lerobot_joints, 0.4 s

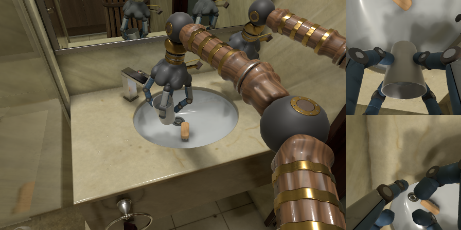R joints 21 87 -79 46 72 -79 -116, 1000 -230 906, 31 0 -95, -73 64 -24, 15, tips 0 0 179, 34 0 132, 0 34 132, -34 0 132. L joints -39 90 88 54 -97 -91 45, 867 102 897, -2 15 -99, -50 -86 -12, 64, tips 0 37 178, 36 0 178, 1 -46 178, -49 1 179. Torso joints 188. Camera 254 288 1472, 68 -23 -70, -31 -95 2
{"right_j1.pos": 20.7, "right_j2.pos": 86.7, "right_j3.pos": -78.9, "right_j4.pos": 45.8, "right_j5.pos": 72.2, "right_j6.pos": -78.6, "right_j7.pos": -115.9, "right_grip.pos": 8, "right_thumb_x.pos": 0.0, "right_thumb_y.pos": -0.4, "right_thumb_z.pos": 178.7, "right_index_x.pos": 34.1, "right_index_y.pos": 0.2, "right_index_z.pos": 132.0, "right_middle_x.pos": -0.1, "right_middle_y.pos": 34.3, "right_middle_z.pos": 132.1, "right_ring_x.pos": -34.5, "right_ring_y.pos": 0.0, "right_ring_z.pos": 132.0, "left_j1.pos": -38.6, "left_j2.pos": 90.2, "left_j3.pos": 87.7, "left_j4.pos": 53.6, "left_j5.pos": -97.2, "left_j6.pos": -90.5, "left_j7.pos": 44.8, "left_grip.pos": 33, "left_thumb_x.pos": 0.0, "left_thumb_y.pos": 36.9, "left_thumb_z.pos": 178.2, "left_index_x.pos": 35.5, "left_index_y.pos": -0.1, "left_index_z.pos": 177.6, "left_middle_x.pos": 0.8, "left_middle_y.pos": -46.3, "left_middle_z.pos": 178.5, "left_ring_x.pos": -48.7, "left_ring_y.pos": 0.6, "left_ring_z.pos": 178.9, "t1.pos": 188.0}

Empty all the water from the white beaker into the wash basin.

{"right_j1.pos": 20.7, "right_j2.pos": 86.6, "right_j3.pos": -78.9, "right_j4.pos": 45.8, "right_j5.pos": 72.2, "right_j6.pos": -78.6, "right_j7.pos": -115.9, "right_grip.pos": 8, "right_thumb_x.pos": 0.0, "right_thumb_y.pos": -0.2, "right_thumb_z.pos": 179.2, "right_index_x.pos": 34.2, "right_index_y.pos": 0.2, "right_index_z.pos": 131.9, "right_middle_x.pos": 0.1, "right_middle_y.pos": 34.0, "right_middle_z.pos": 132.1, "right_ring_x.pos": -34.3, "right_ring_y.pos": -0.2, "right_ring_z.pos": 132.4, "left_j1.pos": -35.6, "left_j2.pos": 91.3, "left_j3.pos": 92.1, "left_j4.pos": 41.8, "left_j5.pos": -90.7, "left_j6.pos": -88.2, "left_j7.pos": 57.0, "left_grip.pos": 25, "left_thumb_x.pos": 0.0, "left_thumb_y.pos": 28.1, "left_thumb_z.pos": 174.6, "left_index_x.pos": 26.0, "left_index_y.pos": -0.9, "left_index_z.pos": 174.1, "left_middle_x.pos": -1.2, "left_middle_y.pos": -31.2, "left_middle_z.pos": 174.5, "left_ring_x.pos": -33.3, "left_ring_y.pos": -0.5, "left_ring_z.pos": 174.1, "t1.pos": 188.6}
